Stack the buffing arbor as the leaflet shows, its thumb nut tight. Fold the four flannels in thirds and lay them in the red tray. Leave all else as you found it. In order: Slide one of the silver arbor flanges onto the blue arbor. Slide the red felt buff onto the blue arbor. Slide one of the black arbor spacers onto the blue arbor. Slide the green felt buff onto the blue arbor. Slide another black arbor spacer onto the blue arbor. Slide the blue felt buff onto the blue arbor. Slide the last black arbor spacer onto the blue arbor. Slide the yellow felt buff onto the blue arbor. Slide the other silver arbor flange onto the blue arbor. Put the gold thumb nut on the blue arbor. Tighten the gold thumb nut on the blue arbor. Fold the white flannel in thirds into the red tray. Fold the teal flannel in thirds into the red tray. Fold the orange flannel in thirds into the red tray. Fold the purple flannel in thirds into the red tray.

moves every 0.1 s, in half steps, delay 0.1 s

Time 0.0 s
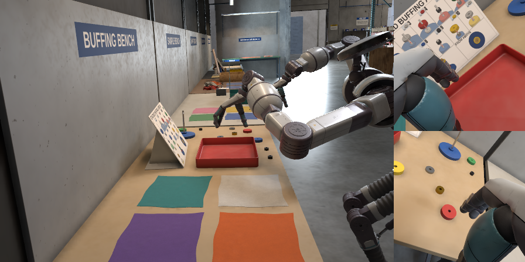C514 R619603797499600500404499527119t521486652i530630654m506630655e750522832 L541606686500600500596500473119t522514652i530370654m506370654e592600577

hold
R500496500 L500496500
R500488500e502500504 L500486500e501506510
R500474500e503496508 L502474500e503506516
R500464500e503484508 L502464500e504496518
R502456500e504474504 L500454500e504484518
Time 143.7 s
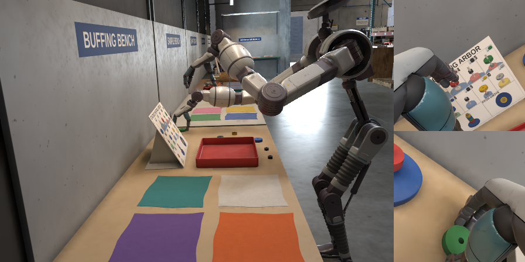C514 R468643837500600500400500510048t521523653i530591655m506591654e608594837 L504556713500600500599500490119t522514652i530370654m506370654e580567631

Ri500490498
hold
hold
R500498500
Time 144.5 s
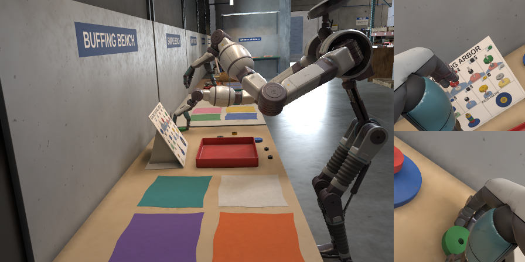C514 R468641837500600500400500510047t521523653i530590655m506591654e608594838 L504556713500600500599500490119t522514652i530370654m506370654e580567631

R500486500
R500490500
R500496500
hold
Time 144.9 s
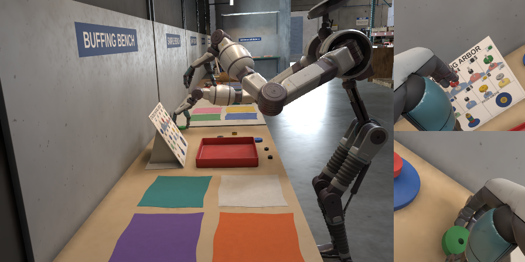C514 R468639837500600500400500510047t521523653i530590654m506591654e608593838 L504556713500600500599500490119t522514652i530370654m506370654e580567631

hold
R500488500
R500472498
R498452498
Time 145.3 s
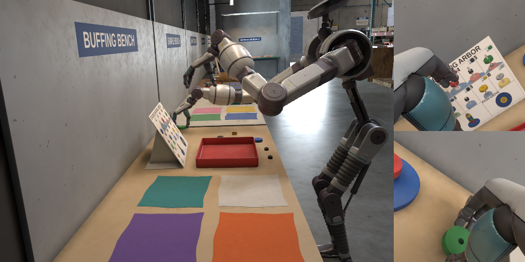C514 R468636837500600500400500510047t521523653i530590654m506591654e608593839 L504556713500600500599500490119t522514652i530370654m506370654e580567631

R498440498
R498424498
R498414496500500502500
R499410494
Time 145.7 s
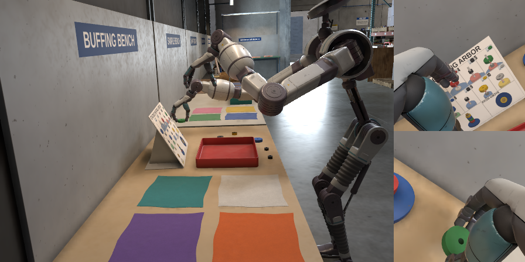C514 R468621837499600500401499510047t521523653i530590654m506591654e607589841 L504556713500600500599500490119t522514652i530370654m506370654e580567631

R499410494498500502500
R497410488498500502500
R494414481
R489424465500500502500
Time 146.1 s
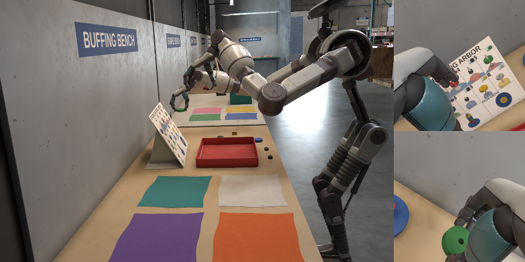C514 R468605835497600499401497510047t521523653i530590654m506591654e605585842 L504556713500600500599500490119t522514652i530370654m506370654e580567631

R482434448
R478458430500500502500
R473476421e471484463
R471492413500500502500
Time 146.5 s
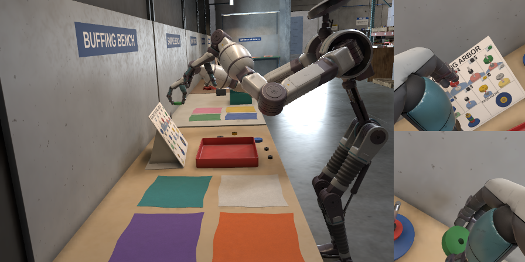C514 R464593823496600499401496510047t521523653i530590654m506591654e599580837 L504556713500600500600500490119t522514652i530370654m506370654e580567631

R471496415500500504500
R473500413
R473504417
R474508426500500502500
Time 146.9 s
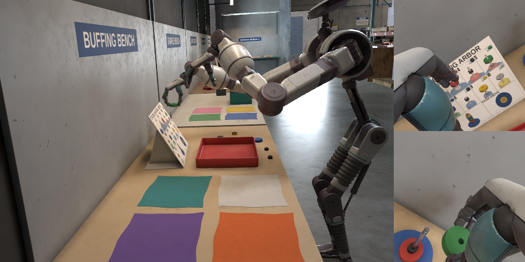C514 R457593804494600499401495510047t521523653i530590654m506591654e592578825 L504556713500600500599500490119t522514652i530370654m506370654e580567631

R479518436
R487524461
R494524481
R498518498
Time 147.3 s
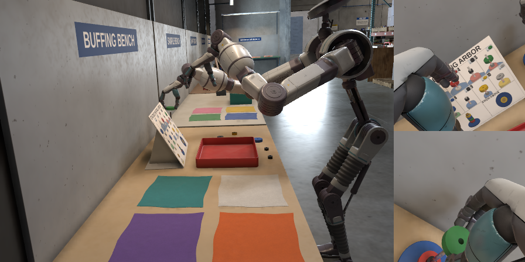C514 R454597794494600499401494510047t521523653i530590654m506591654e590578819 L504556713500600500600500490119t522514652i530370654m506370654e580568631

Rt500514497m501496499
hold
hold
hold
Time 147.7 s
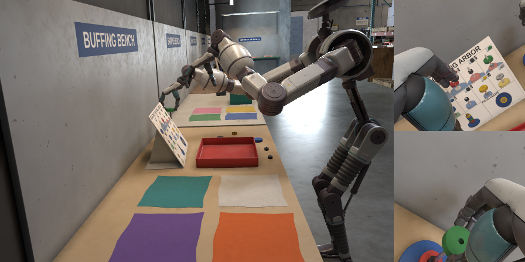C514 R454598794494600498401494510047t520523653i530590654m506591654e590579819 L504556713500600500599500490119t522514652i530370654m506370654e580567631

R500502498
R500504498
R500506500
R500504500
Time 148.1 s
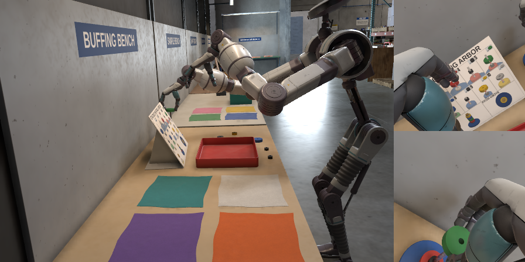C514 R454599794494600498401494510047t520523653i530590654m506591654e590579818 L504556713500600500599500490119t522514652i530370654m506370654e580568631

R500504500
R500504500
R500504500
R500504500
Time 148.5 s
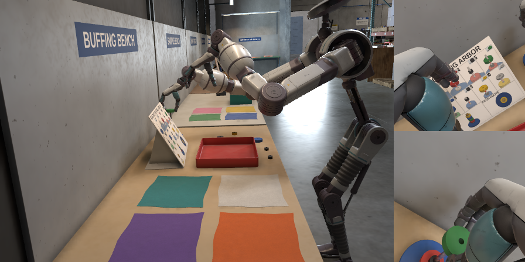C514 R454600794494600498401494510047t520523653i530590654m506591654e590580818 L504556713500600500599500490119t522514652i530370654m506370654e580567631

R500504500
R500506500
R498508500t502514498
R500512500
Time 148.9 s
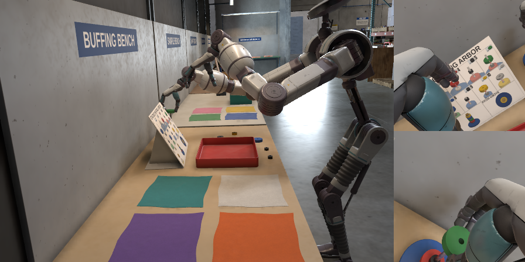C514 R454601794494600498401494510047t520523653i530590654m506591654e590580818 L504556713500600500599500490119t522514652i530370654m506370654e580568631

R500512500
R500512500
R498510500
R500510500
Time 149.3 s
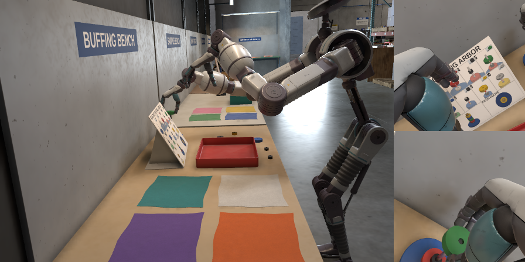C514 R454603794494600498401494510047t521523653i530590654m506591654e591581818 L504556713500600500599500490119t522514652i530370654m506370654e580568631

R500510500
R500508500
R500506500
hold
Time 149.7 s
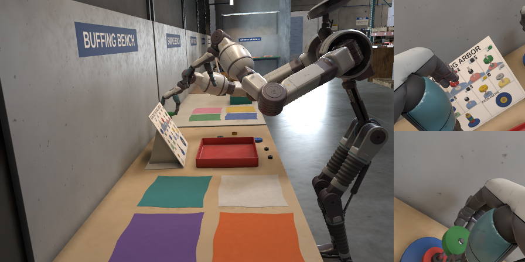C514 R454605794494600499401494510047t521523653i530590654m506591654e591582818 L504556713500600500599500490119t522514652i530370654m506370654e580568631

R500504500
hold
R500504498
R500504498
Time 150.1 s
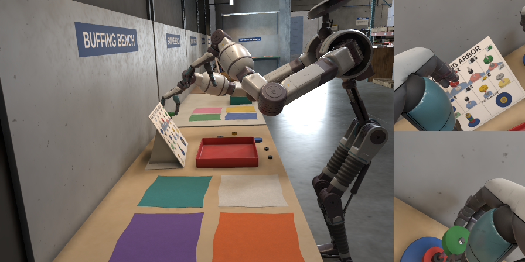C514 R454605794494600499401494510047t521523653i530590654m506591654e591582818 L504556713500600500599500490119t522514652i530370654m506370654e580567631

R500506500
R500500500
hold
hold
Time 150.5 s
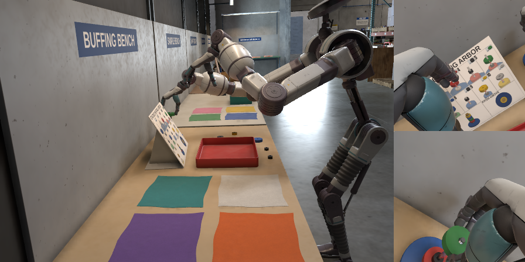C514 R454605794494600499401494510047t521523653i530590654m506591654e591582818 L504556713500600500599500490119t522514652i530370654m506370654e580568631

hold
hold
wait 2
Rt503514498m499496499
R500502500500494500500
